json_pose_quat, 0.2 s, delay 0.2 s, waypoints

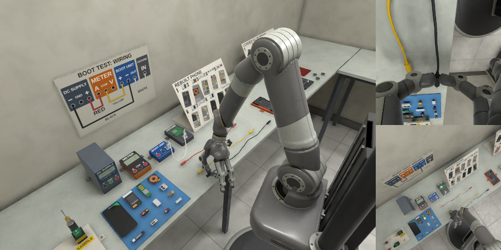R 399 -27 856, 4 35 -94, -95 31 7, 4, tips 0 -17 157, 30 102 172, 0 11 160, -30 102 172. Base. Camera 84 592 1721, 43 -64 -63, -85 -52 -6
{"arm": {"position": [0.399, -0.027, 0.856], "rotation": [0.119, -0.573, 0.801, 0.131], "gripper": 0.004, "thumb": [0.000, -0.017, 0.157], "index": [0.030, 0.102, 0.172], "middle": [0.000, 0.011, 0.160], "ring": [-0.030, 0.102, 0.172]}, "base": [0.000, 0.000, 0.000]}

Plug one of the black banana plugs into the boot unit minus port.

{"arm": {"position": [0.399, -0.027, 0.865], "rotation": [0.118, -0.575, 0.798, 0.132], "gripper": 0.000, "thumb": [0.000, -0.010, 0.154], "index": [0.030, 0.095, 0.176], "middle": [0.000, -0.002, 0.153], "ring": [-0.030, 0.095, 0.176]}, "base": [0.001, 0.000, 0.000]}
